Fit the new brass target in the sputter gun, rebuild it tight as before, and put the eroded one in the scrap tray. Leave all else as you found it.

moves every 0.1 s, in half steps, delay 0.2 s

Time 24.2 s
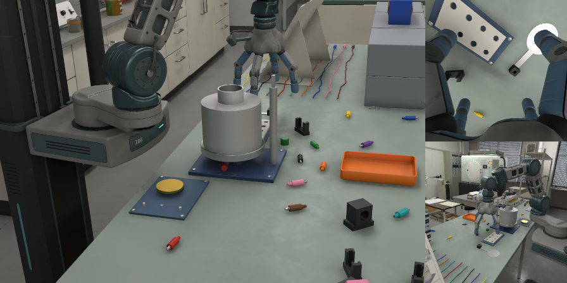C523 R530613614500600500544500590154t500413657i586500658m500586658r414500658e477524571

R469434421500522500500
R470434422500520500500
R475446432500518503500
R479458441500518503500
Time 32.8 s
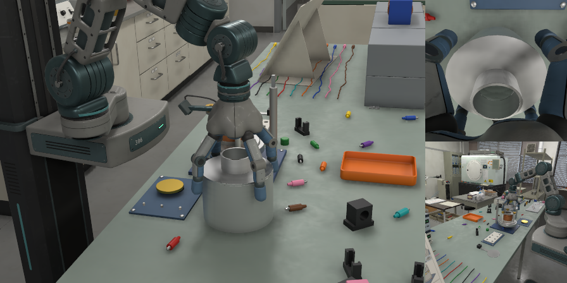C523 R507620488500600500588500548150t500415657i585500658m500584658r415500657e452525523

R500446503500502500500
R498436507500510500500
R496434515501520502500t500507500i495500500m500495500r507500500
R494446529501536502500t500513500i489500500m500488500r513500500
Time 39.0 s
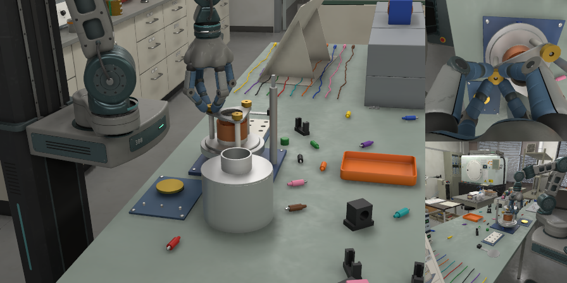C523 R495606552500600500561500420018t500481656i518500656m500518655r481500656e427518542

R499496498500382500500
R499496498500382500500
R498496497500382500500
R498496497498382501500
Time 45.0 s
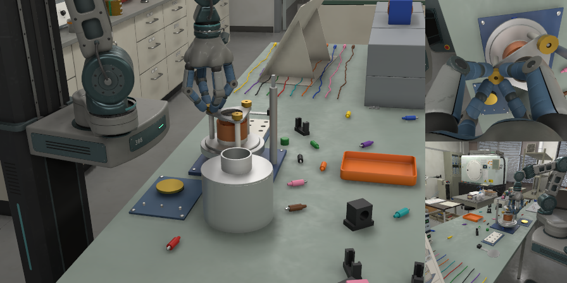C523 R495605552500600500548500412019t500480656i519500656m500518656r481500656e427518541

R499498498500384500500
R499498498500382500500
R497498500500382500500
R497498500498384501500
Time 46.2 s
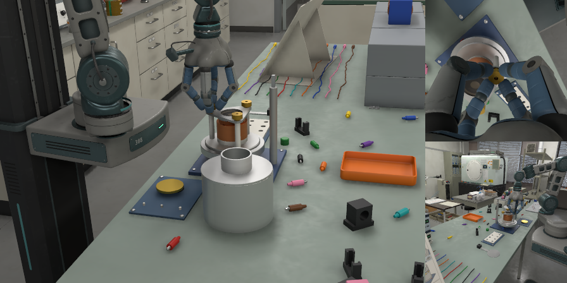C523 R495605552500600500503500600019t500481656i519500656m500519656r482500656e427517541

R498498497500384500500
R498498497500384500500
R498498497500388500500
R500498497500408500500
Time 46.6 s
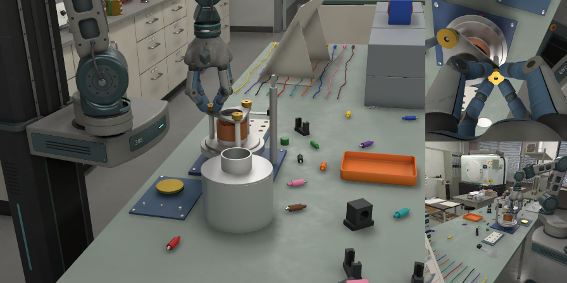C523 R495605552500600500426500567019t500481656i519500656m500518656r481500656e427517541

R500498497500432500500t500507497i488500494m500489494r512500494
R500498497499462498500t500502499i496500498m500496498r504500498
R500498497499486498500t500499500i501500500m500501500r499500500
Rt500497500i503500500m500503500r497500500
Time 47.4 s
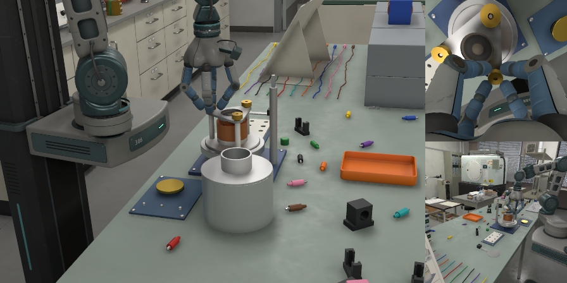C523 R495605552500600500400500509028t500476656i523500656m500523656r477500657e427517541

R498500501500552500500t500498501i503500501m500503501r497500501
R500500500500582500500t500498501i503500501m500503501r497500501
R500500500500604500500r497500501
R500500500500616500500t500499500m500502501
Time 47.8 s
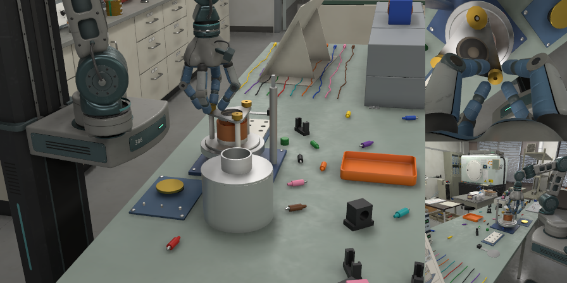C523 R494605552500600500406500534034t500473657i526500656m500526656r474500657e427517541

R500500500500618500500
R500500500500616500500
R500500500500616500500e502496496
R500500500500616500500
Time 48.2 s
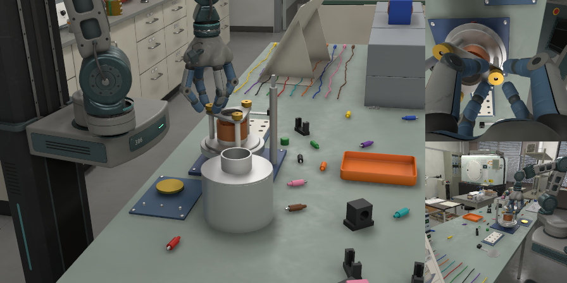C523 R494605552500600500464500593037t500472657i528500657m500528657r472500658e427517541

R499500498502618499500
R501500502502618499500
R501500502500616500500
R500500500500616500500
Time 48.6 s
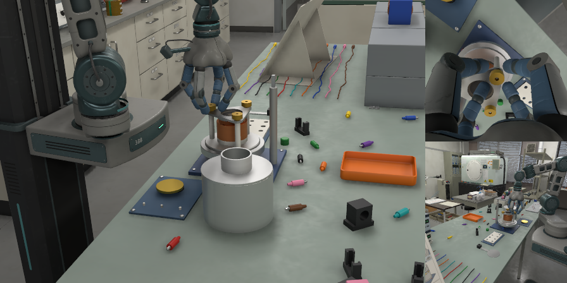C523 R494605552500600500548500588037t500472657i528500657m500528657r472500658e427517540

R500500500500616500500
R500500500500618500500
R500500500502618499500
R500500500502616499500
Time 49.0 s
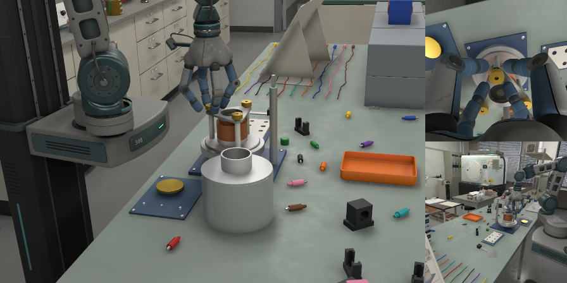C523 R494605552500600499598500520037t500472657i528500657m500528657r472500658e427517541

R499500498500616500500
R500500500500616500500
R500500500500618500500
R500500500502618499500e502498499
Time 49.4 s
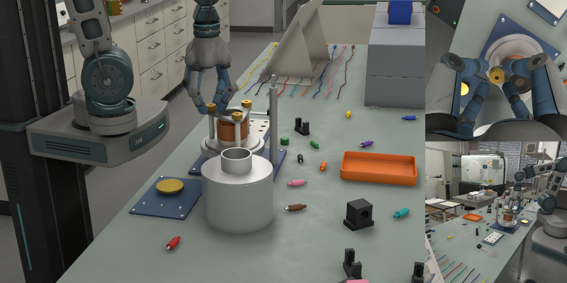C523 R494605552500600499578500438037t500472657i528500657m500528657r472500658e427518541

R500500500502616499500
R499498498500616500500
R500500500500614500500t500505500i495500500m500494500r506500500
R501500502500592500500t500511500i489500500m500488500r512500500
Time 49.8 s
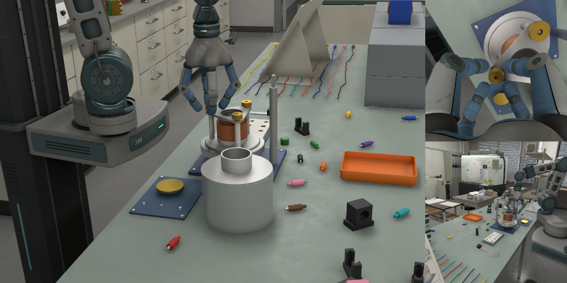C523 R494605552500600500503500400037t500472657i528500657m500528657r472500658e427517541

R500500500500566500500t500511500i489500500m500488500r512500500
R500500500500536500500t500501500i499500500m500498499r503500499
R500500500500508500500t500503497i495500497m500494496r507500496
R499500498500478500500t500508494i487500492m500487491r514500491
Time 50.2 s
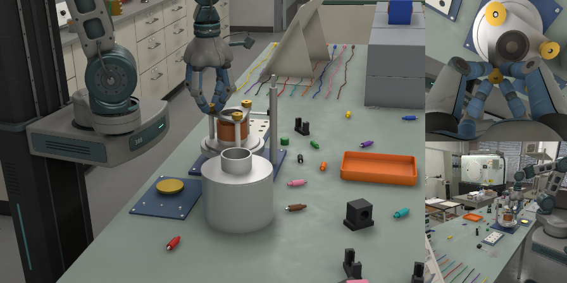C523 R494605552500600500445500417021t500479658i520500658m500520658r480500659e427518542

R500500500500450500500t500512494i482500491m500483491r518500490
R500498500500420500500i484500491
R500498500500396500500m500485492
R500498500500384500500t500510495
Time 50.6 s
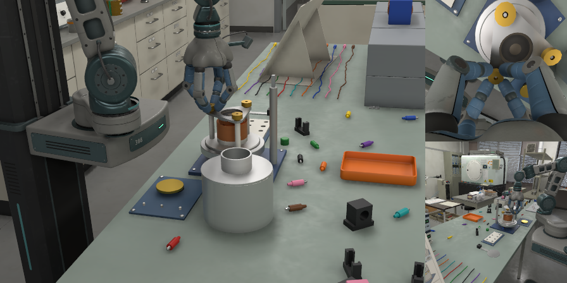C523 R494605552500600500466500406019t500480656i519500656m500518656r481500656e427518542

R500498500500382500500
R500498500500384500500
R500498500500384500500
R499498498500382500500
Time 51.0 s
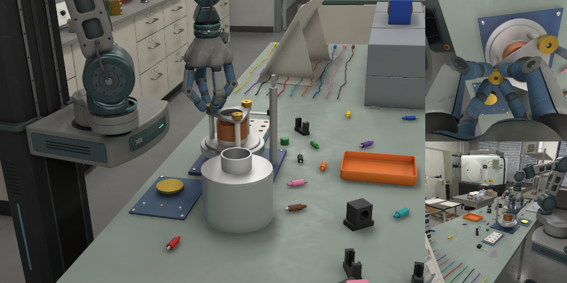C523 R495605552500600500548500412019t500480656i519500656m500518656r481500656e427518541

R497498500500382500500
R497498500500384500500
R497498500498384501500
R497498500498382501500
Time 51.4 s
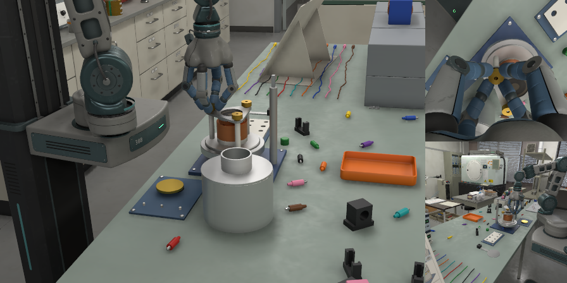C523 R495605552501600500598499480019t500480656i519500656m500518656r481500656e427517541

R499498498498382501500
R499498498500384500500
R499498498500384500500
R498498497498384501500
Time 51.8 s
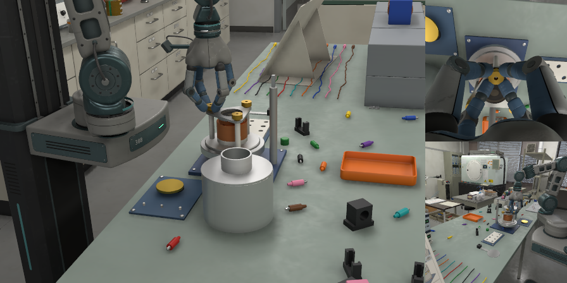C523 R495605552500600500578500562019t500480656i519500656m500518656r481500656e427517541

R498498497498384501500
R499498498500384500500
R498498497500384500500
R498498497500382500500
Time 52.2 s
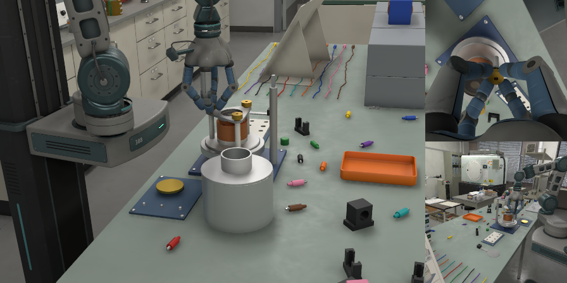C523 R495605552500600500503500600019t500481656i519500656m500519656r481500656e427517541

R499498498500382500500
R499498498500384500500
R499498498499388498500
R500498497499408498500
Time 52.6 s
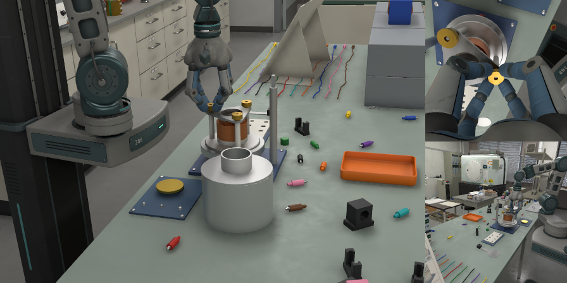C523 R494605552500600501425499567019t500480656i519500656m500518656r481500656e427517541

R500498497500434500500t500507497i488499494m500489495r512499494
R500498497500464500500t500502499i496500498m500496498r504500498
R500498497500486500500t500499500i501500500m500501500r499500500
Rt500497500i503500500m500503500r497500500
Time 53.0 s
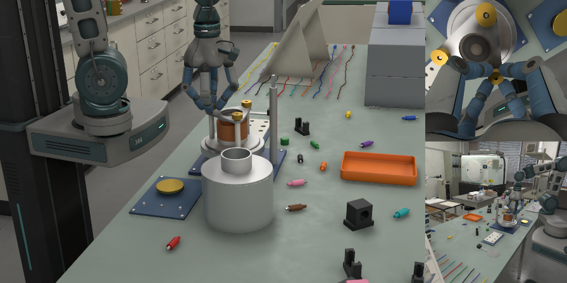C523 R494605552500600500401500512020t500480656i519500656m500519656r481500657e427517541

Rt500495500i505500500m500505500r496500500
R500500500
Rt500498500
Rt500499500i503500500m500503500r497500500
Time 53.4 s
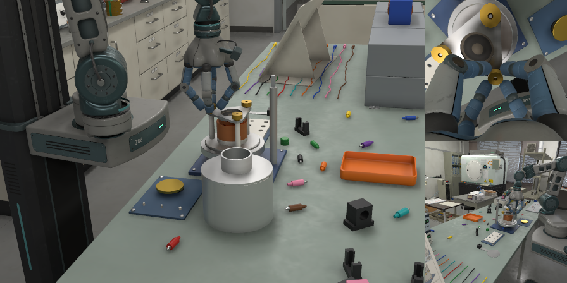C523 R494605552500600500400500509028t500476656i523500656m500523656r477500657e427517541

Rt500498501i503500501m500503501r496500500
R500500500500512500500i503500501m500503501
R500500500500536500500t500498501m500503501
R500500500500566500500
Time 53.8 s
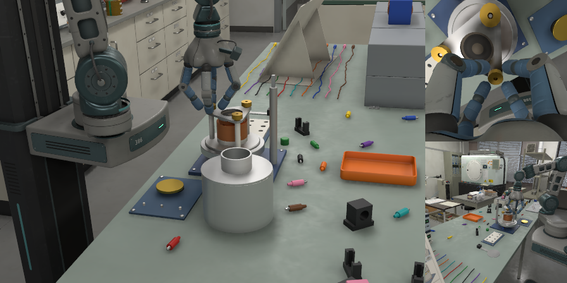C523 R494605552500600500401500510034t500474657i526500656m500526657r473500657e427517541

R500500500500594500500t500499500
R499500498500610500500
R500500500500616500500
R500500500500616500500
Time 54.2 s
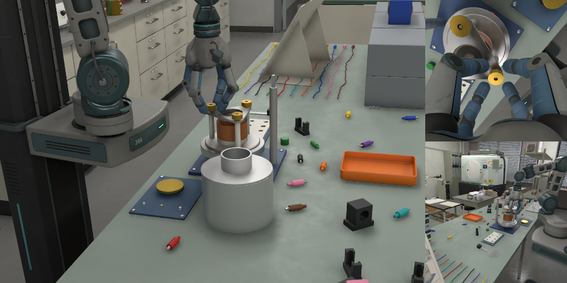C523 R494605552500600500421500561037t500472657i528500657m500528657r472500657e427517541

R500500500498616501500e505496496
R500498500500616500500
R500498500500618500500
R501500502500618500500
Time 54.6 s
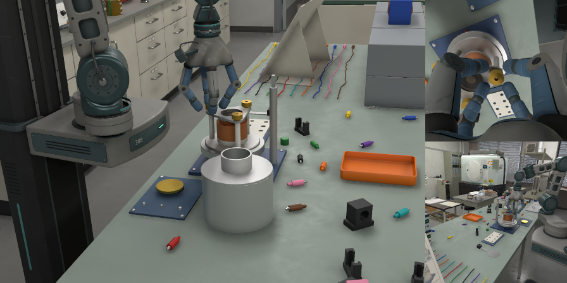C523 R494605552500600499495501600038t500472657i528500657m500528657r472500657e427517541

R500502500500616500500
R499500498502616499500
R500498500502616499500
R501500502500616500500
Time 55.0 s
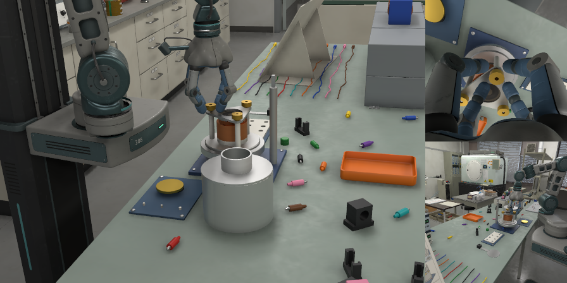C523 R494605552500600499573500568038t500472657i528500657m500528657r472500657e427517541

R500500500501616502500
R500500500500618500500
R500500500500618500500
R500500500502616499500e500498497
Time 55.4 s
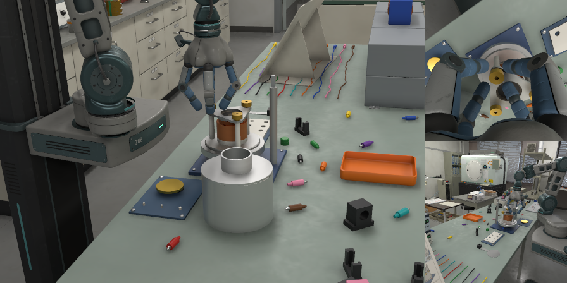C523 R494605552500600500599500488038t500472657i528500657m500528657r472500657e427517541

R500500500502616499500
R499500498500616500500
R500500500500616500500
R500500500500618500500
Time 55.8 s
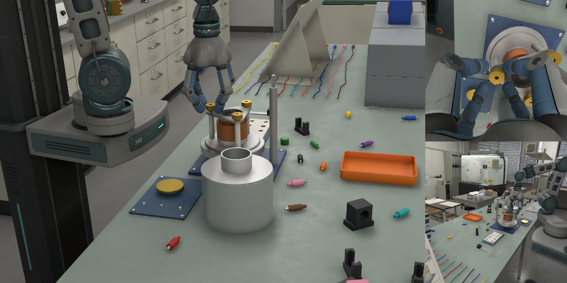C523 R494605552500600500555500416038t500472657i528500657m500528657r472500657e427517541

R499498498500618500500
R500500500500604500500t500511500i489500500m500488500r511500500
R501500502500580500500
R500500500500550500500t500511500i489500500m500488500r511500500
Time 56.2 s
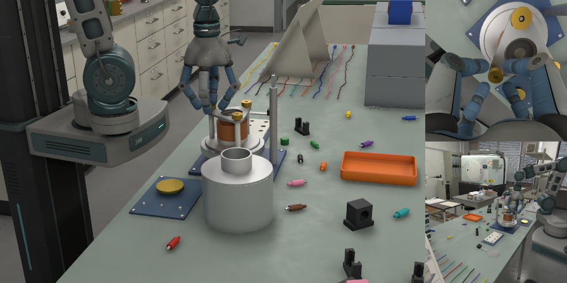C523 R494605552500600500472500404037t500472657i527500657m500528657r472500657e427518542

R500500500500522500500t500501499i499500499m500499499r500500499
R499500498500492500500t500505496i493500495m500492494r507500495
R499502498500464500500t500510493i485500490m500485490r514500491
R500500500500434500500t500511493i483500490m500484490r516500491
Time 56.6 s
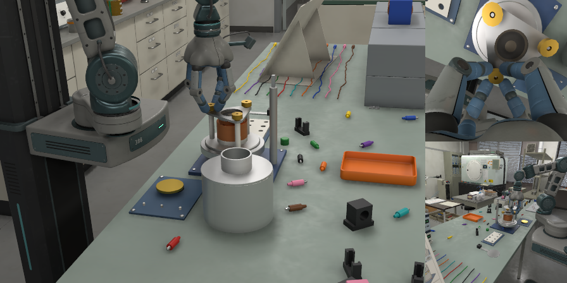C523 R494605552500600500445500417022t500479658i521500658m500520658r479500658e427518542

R500498500500406500500i485500492m500485492
R500498500500390500500
R500496500500384500500t500510495
R500496500500382500500
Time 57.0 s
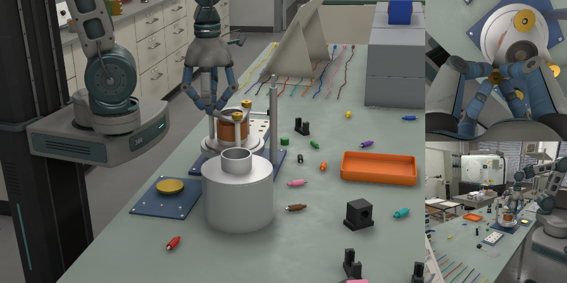C523 R494605552500600500497500400020t500480656i519500656m500518656r481500656e427518542

R500498500500382500500
R497498500500384500500
R497498500500384500500
R497498500500382500500
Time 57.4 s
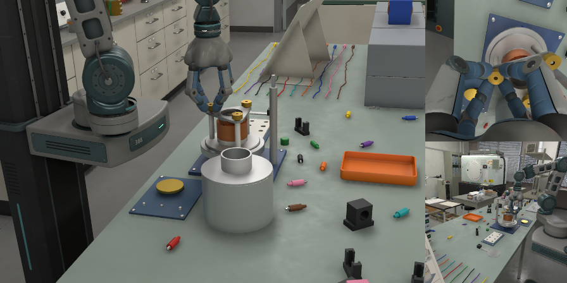C523 R495605552500600500574500433020t500480656i519500656m500518656r481500656e427518541

R497498500501382502500
R497498500500384503500i484499492r514499493
R497498500498384501500
R497498500500382500500
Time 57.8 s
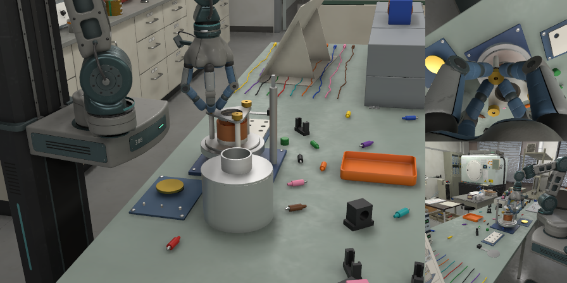C523 R495605552500600500599500514020t500480656i520500656m500518656r481500656e427517541

R498498497500382500500
R498498497500384500500
R498498497498384501500i484499492r514499493
R498498497498384501500i484499491r514499492
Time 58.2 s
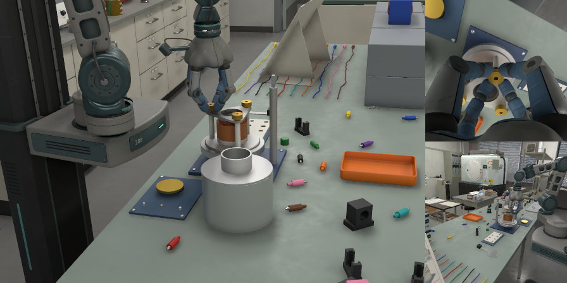C523 R495605552500600500553500585020t500480656i519500656m500519656r481500656e427517541

R499498498500384500500t500509496i484499491r514499492
R498498497500384500500i484499491m501485492r514499492
R499498498499384498500i485499492m501485492r515499493
R500498497499384498500i485499492m501485492r515499492
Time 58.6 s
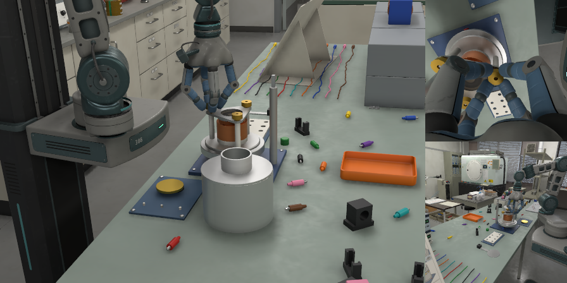C523 R494605552500600500470500595020t500480656i519500656m500519656r481500656e427517541

R500498497500382500500i485499492r515499492
R500498497500396500500i485498492r515498492
R500498497500420500500i485498492r515498492
R500498497500448500500t500505498i492499496m500492496r508499496
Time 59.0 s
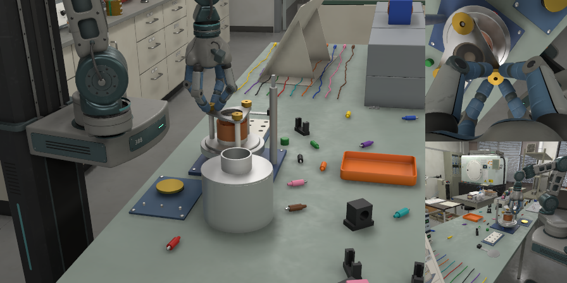C523 R494605552500600500408500539020t500480656i519500656m500519656r480500656e427517541

R500498497500476500500t500501500i501500500m500501500r501500500
Rt500498500i502500500m500502500r498500500
R500498500499500498500t500496500i504500500m500504500r496500500
R500500500t500496500i504500500
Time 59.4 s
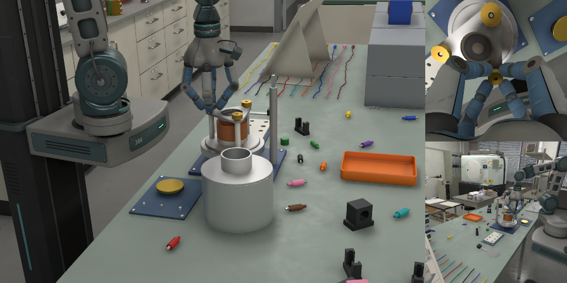C523 R494605552500600500400500508022t500479656i520500656m500520656r479500656e427517541

hold
Rt500498500i504500500m500504500r498500500
R500500500500514500500t500497501i504500501m500504501r497500501
R500500500500536500500m500504501r497500501
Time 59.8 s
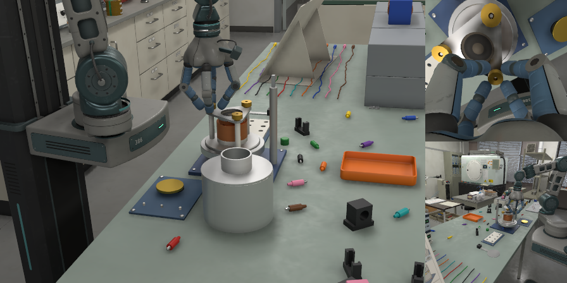C523 R494605552500600500400500508030t500475656i524500656m500523656r476500656e427517541

R500500500500566500500i502500501m500503501r497500501
R500500500500594500500
R500498500500610500500t500499500
R500498500500616500500
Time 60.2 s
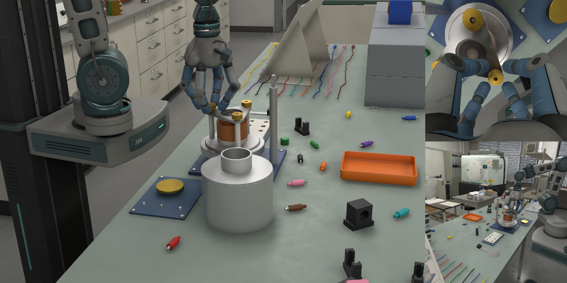C523 R494605552500600500410501543036t500472657i527500657m500527657r473500657e427517541

R500500500500618500500
R500500500500618500500e503498498
R500500500500616500500
R499500498502616499500
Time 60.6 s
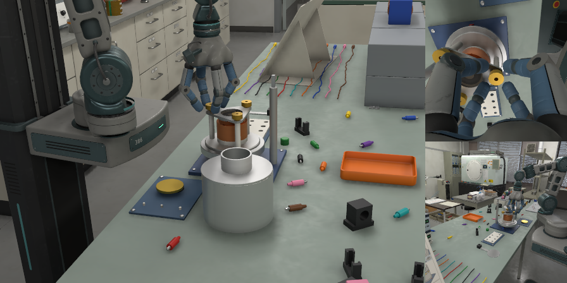C523 R495605552500600499473501596038t500472657i527500657m500528657r472500657e427517541

R500500500502618499500
R500500500501618502500
R500500500501616502500
R501500502500616500500
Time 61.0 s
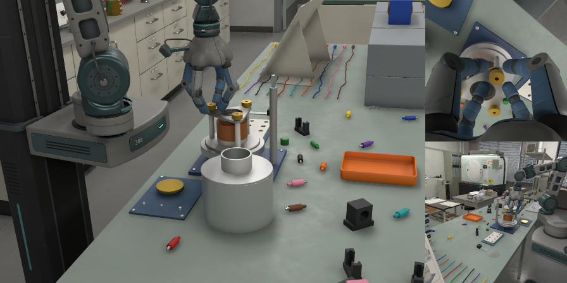C523 R494605552500600500557500582038t500472657i527500657m500528657r472500657e426517541

R500498500500618500500
R500498500500618500500e500498497
R500500500500616500500
R499500498500616500500
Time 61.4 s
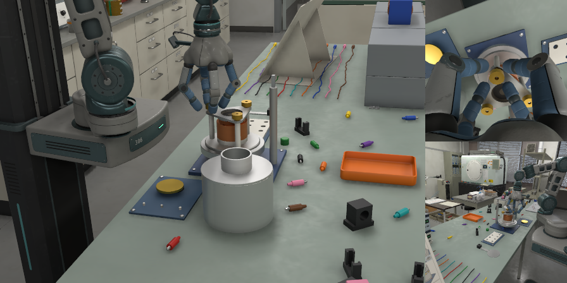C523 R494605552500600500600500509038t500472657i527500657m500528657r472500657e427518541

R500500500500618500500
R500500500500618500500
R500500500499616498500
R500500500499616498500
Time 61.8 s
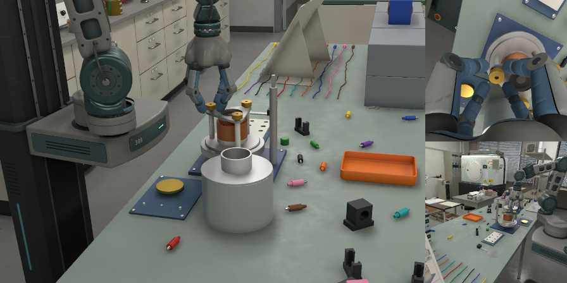C523 R494605552499600500571500430038t500472657i527500657m500528657r472500657e427517541

R500500500502618499500
R500500500502618499500e502498499
R500500500500604500500t500512500i489500500m500488500r511500500
R500500500500580500500
